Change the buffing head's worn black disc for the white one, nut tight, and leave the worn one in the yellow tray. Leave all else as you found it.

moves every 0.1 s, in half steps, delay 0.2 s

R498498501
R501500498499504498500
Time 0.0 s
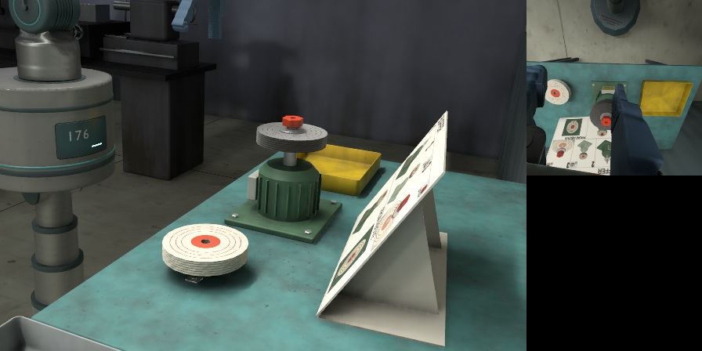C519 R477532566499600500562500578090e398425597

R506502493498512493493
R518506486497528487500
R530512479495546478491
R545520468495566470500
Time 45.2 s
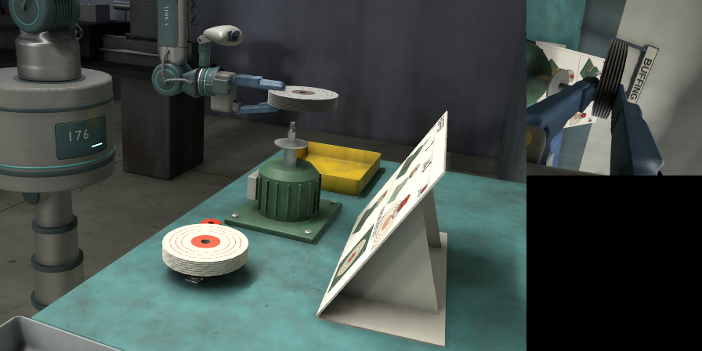C519 R519556553596502473502400500026e443461574

R569524617502482515500
R567528615503482519500
R564538612503482521500
R563542609504484526500
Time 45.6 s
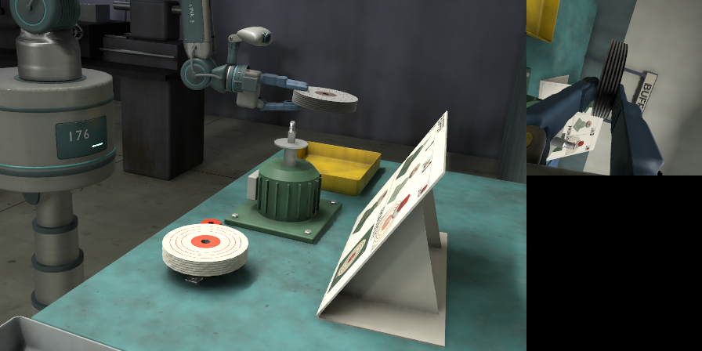C519 R533560577598511484511401499026e449460589

R563548609501484527500
R563546609501486527500
R561552607501486527500
R557554599501488527500
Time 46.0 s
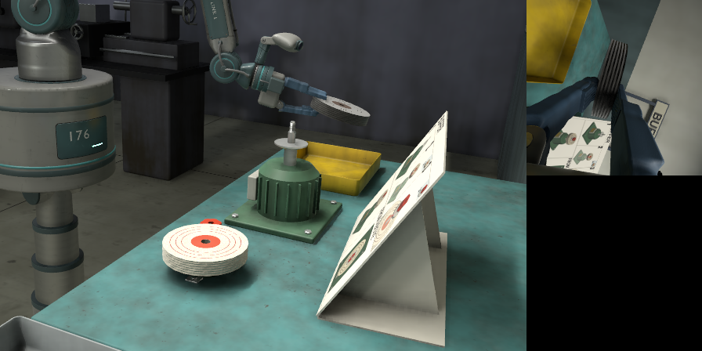C519 R547570599596529495529404499026e451461602

R542562575500490523500
R529564547500494516500
R513554520499498510500
R505534505
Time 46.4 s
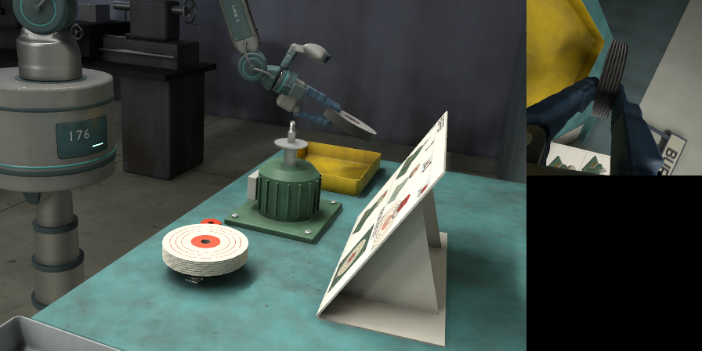C519 R557582617589545502545411501026e455467612

R498514499499500502500
hold
hold
hold
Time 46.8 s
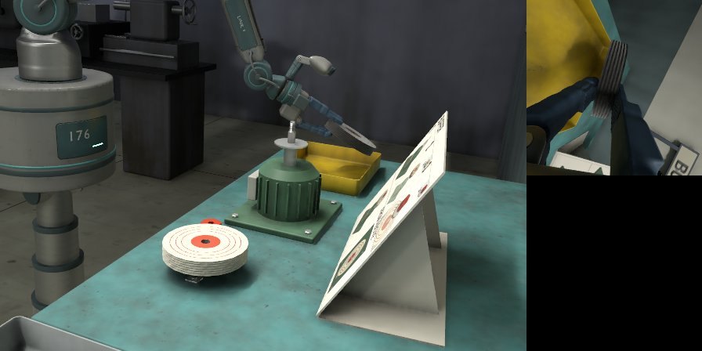C519 R559589619587549502549413502026e459473614

hold
hold
R496494499
hold
hold
R496494499
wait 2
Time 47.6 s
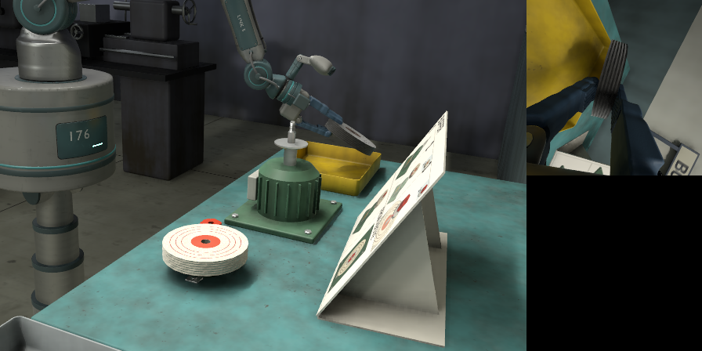C519 R559589619587549502549413502026e459472614

R496514499
R496532501502498501500
R496550501
R496552501
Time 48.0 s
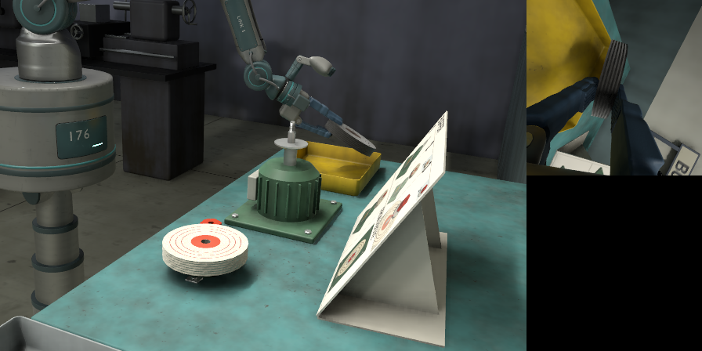C519 R559591619587549502549413502026e459473614

R496544501
R498530501499500502521
R498518501500500516500
R498510499501500529540
